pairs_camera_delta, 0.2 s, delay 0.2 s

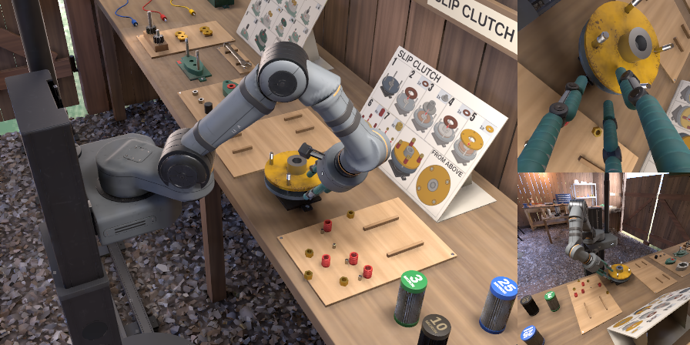R 138 33 1510, -26 26 93, -33 -93 17, 50. Base. Camera 1027, -1 -80 -60

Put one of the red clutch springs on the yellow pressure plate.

position x=+18 y=-9 z=-69 rotation rx=+0.2 ry=-0.1 rz=-9.9 grip=-1 | base forward=+0 left=+0 turn_left=+0.0
